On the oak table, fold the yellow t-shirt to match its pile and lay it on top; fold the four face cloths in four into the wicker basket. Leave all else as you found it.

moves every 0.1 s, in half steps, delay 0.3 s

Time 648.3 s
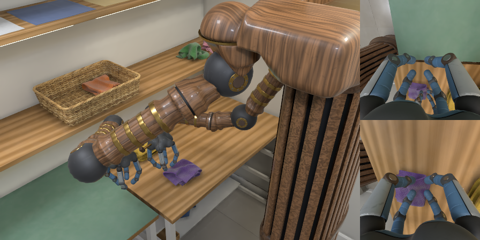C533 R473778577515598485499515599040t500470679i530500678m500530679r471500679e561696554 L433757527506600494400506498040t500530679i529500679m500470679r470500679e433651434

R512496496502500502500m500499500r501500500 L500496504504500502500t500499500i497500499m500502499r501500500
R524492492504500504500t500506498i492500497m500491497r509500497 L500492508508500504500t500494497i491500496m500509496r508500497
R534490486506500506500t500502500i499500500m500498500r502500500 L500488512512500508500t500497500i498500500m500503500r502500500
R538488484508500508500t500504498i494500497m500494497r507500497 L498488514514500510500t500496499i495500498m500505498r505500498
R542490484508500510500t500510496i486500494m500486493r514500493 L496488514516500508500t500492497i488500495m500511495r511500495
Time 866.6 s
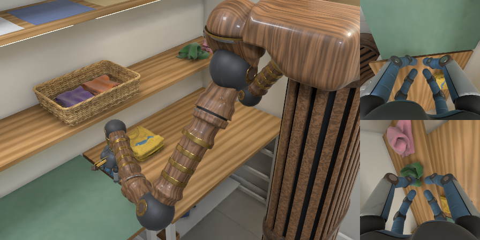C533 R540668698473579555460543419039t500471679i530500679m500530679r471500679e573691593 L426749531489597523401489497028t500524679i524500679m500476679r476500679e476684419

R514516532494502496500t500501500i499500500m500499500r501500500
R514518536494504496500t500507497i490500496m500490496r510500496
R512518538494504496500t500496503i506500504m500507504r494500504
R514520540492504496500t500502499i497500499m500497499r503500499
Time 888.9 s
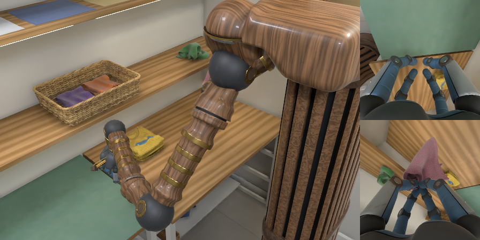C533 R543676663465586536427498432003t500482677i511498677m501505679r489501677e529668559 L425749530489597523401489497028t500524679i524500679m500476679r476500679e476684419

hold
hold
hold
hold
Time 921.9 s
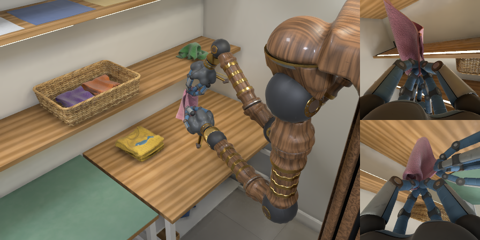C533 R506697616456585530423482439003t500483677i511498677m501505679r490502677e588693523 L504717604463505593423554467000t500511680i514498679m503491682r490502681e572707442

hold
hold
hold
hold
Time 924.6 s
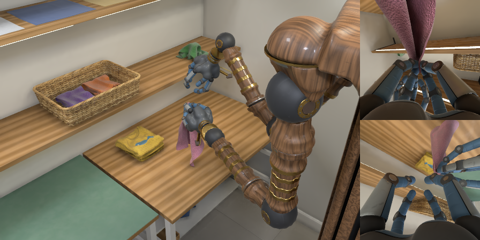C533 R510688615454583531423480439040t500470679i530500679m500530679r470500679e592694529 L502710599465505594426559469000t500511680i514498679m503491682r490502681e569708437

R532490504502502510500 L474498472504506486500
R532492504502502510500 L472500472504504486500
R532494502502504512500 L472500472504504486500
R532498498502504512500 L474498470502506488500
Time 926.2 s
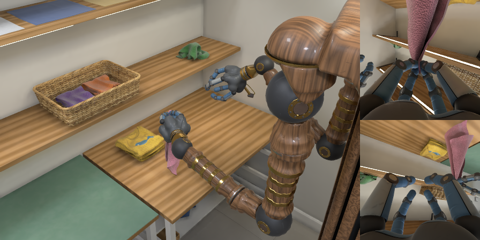C533 R532693609429557541431455443040t500470679i530500679m500530679r470500679e643709517 L481707577481511598445581480000t500511680i514498679m503491682r490502681e564709432

R506538460502502516500 L500472490488500504500
R504538460502500514500 L502470490488500506500
R502536462500500512500 L504468492486500506500
R500534462500502512500 L508468494486498508500
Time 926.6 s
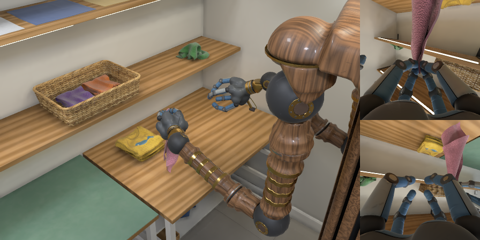C533 R534700601424548543435448444040t500470679i530500679m500530679r470500679e664708513 L480702574483517597444580476000t500511680i514498679m503491682r490502681e563709432

R500532464502502512500 L508468496486498508500
R500532464500500512500 L510466496484498510500
R500532466500500510500 L510466496482496510500
R498530466500502510500 L512468498484496510500
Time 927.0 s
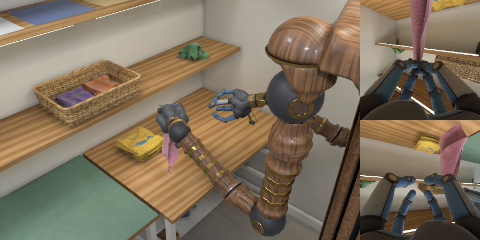C533 R534708593420540545440442445040t500470679i530500679m500530679r470500679e677705509 L480696573481526595441574467000t500511680i514498679m503491682r490502681e560709432

R496528466500502510500 L512468500484498512500
R496524470500502508500 L512470498482498512500
R498524472500500506500 L512470498484496512500
R498524474500500506500 L510470500484496512500
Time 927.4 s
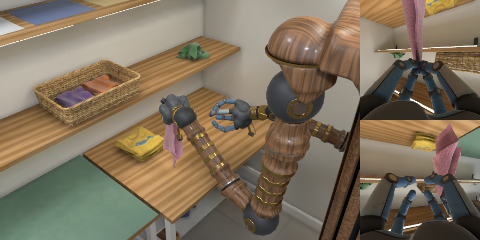C533 R533715586417533546445437445040t500470679i530500679m500530679r470500679e683703504 L482690572476537590436564457000t500511680i514498679m503491682r490502681e554709433

R498522476500502508500 L512472500484498512500
R498518476 L512474500486498512500
R498518478500500504500 L512478500486498512500e452488514
R498516480500500506500 L510480500486498512500
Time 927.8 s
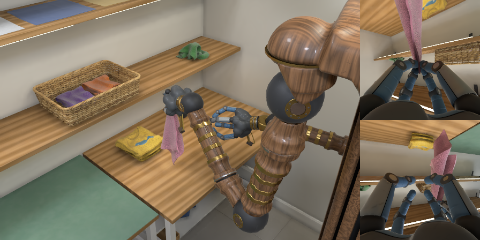C533 R532721580416529546448434446040t500470679i530500679m500530679r470500679e684702500 L484684572470545584432552448000t500511680i514498679m503491682r490502681e546708435

R498516482 L508482500488498510500r546498459
R500510488500500502500 L506488500
L502494498498500502500
hold
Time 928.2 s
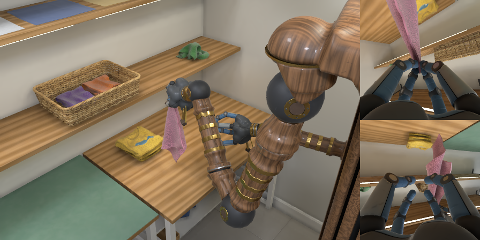C533 R532725575415525547450432446040t500470679i530500679m500530679r470500679e684701495 L486679572464551578429539442000t500511680i514498679m503491682r490502681e536706438

hold
hold
hold
hold
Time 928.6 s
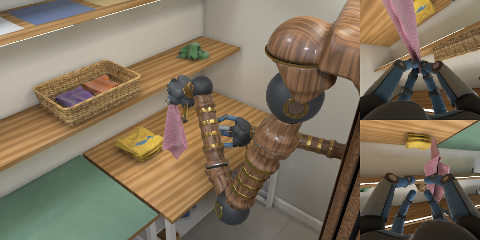C533 R531727574415524547451432446040t500470679i530500679m500530679r470500679e684701493 L487678572463553576428536440000t500511680i514498679m503491682r490502681e533705439

L500500500
hold
hold
hold
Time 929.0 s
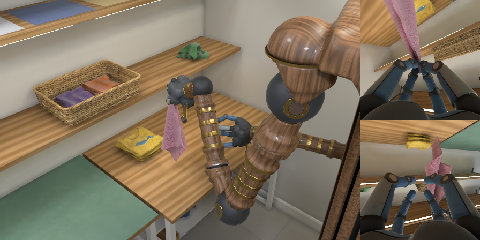C533 R532727574415524547451432446040t500470679i530500679m500530679r470500679e684701494 L487678572463553576428536440000t500511680i514498679m503491682r490502681e534705439

hold
hold
hold
hold
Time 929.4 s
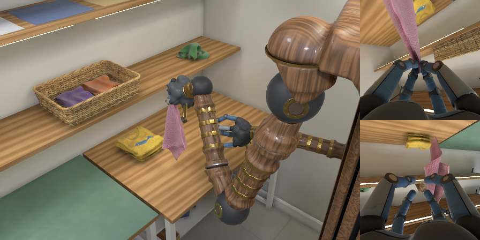C533 R531727574415524547451432446040t500470679i530500679m500530679r470500679e684701494 L486678573463553576428536440000t500511680i514498679m503491682r490502681e533705439

hold
hold
hold
hold
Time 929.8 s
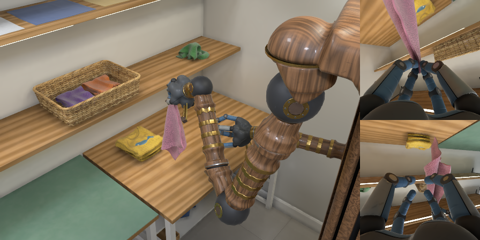C533 R531726574415524547451432446040t500470679i530500679m500530679r470500679e684701494 L486678573463553577428536440000t500511680i514498679m503491682r490502681e533705439

hold
hold
hold
hold
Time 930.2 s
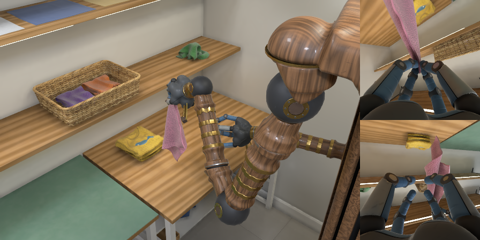C533 R531727574415524547451432446040t500470679i530500679m500530679r470500679e684701494 L486678573463553576428536440000t500511680i514498679m503491682r490502681e533705439

hold
hold
hold
hold
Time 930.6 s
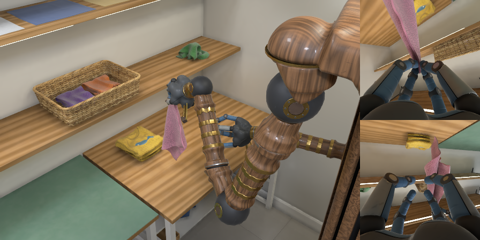C533 R531727574415524547451432446040t500470679i530500679m500530679r470500679e684701494 L486678573463553576428536440000t500511680i514498679m503491682r490502681e533705439

hold
hold
hold
hold
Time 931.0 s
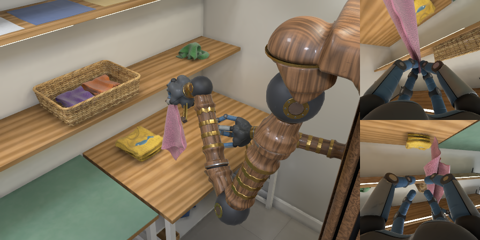C533 R531727574415524547451432446040t500470679i530500679m500530679r470500679e684701494 L486678573463553577428536440000t500511680i514498679m503491682r490502681e533705439

hold
hold
hold
hold
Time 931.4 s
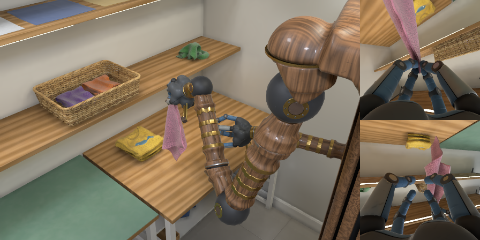C533 R531727574415524547451432446040t500470679i530500679m500530679r470500679e684701494 L486678573463553577428536440000t500511680i514498679m503491682r490502681e533705439

hold
hold
hold
hold
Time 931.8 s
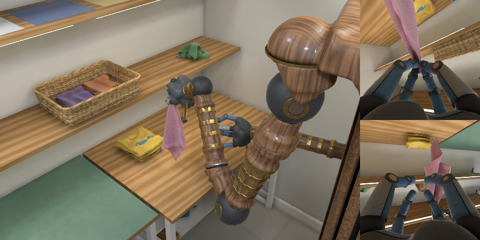C533 R531727574415524547451432446040t500470679i530500679m500530679r470500679e684701494 L486678573463553576428536440000t500511680i514498679m503491682r490502681e533705439

hold
hold
hold
hold
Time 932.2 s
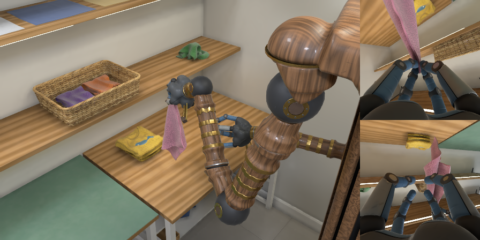C533 R531727574415524547451432446040t500470679i530500679m500530679r470500679e684701494 L486678573463553576428536440000t500511680i514498679m503491682r490502681e533705439

hold
hold
hold
hold
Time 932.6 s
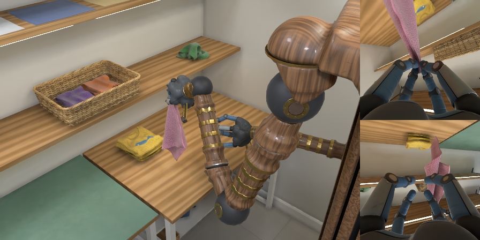C533 R531727574415524547451432446040t500470679i530500679m500530679r470500679e684701494 L486678573463553577428536440000t500511680i514498679m503491682r490502681e533705439

hold
hold
hold
hold
hold
